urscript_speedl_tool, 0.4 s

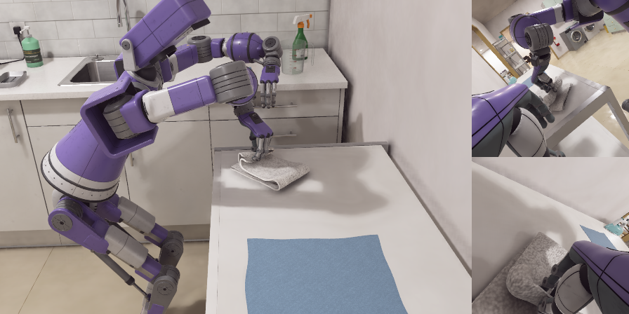R 55 666 1340, -6 100 -6, 72 0 -69, 6, tips 15 28 125, 25 48 125, 3 49 127, -13 47 122. L 89 599 1621, -3 97 -25, 12 25 96, 45, tips 15 -17 124, 21 -77 125, 4 -77 125, -12 -77 122. Camera 712, -1 45 89, 100 3 0

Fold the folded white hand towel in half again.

speedl(in_tool([0.002, -0.009, 0.012, 0.00, 0.00, 0.00]), a=5) # right
rq_move(254) # right
set_thumb([0.000, 0.000, 0.000]) # right
set_index([0.000, 0.000, 0.000]) # right
set_middle([0.000, 0.000, 0.000]) # right
set_ring([0.000, 0.000, 0.000]) # right
speedl(in_tool([0.000, 0.000, 0.000, 0.00, 0.00, 0.00]), a=5) # left
rq_move(135) # left
set_thumb([0.000, 0.000, 0.000]) # left
set_index([0.000, 0.000, 0.000]) # left
set_middle([0.000, 0.000, 0.000]) # left
set_ring([0.000, 0.000, 0.000]) # left
